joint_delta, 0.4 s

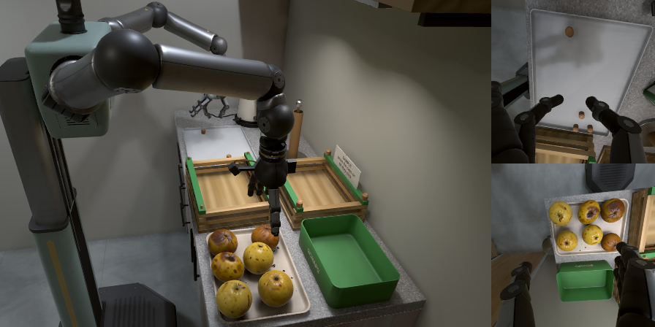R joints -37 126 28 98 -70 25 32, 505 -453 302, 0 0 -100, 0 100 0, 126, tips 0 -75 145, 23 74 147, 0 74 147, -23 74 147. L joints 106 58 -124 94 -72 9 -52, 502 413 154, -7 -1 -100, 99 8 -7, 34, tips 0 29 144, 23 -102 129, 0 -23 146, -23 -103 129. Torso joints 918. Base. Camera 278 -1125 863, 21 83 -53, 98 -21 5

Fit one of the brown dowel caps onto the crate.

R500501500499500501500500 L490554470458523492409499t500497501i500500500m500498501r500500500 B500500500
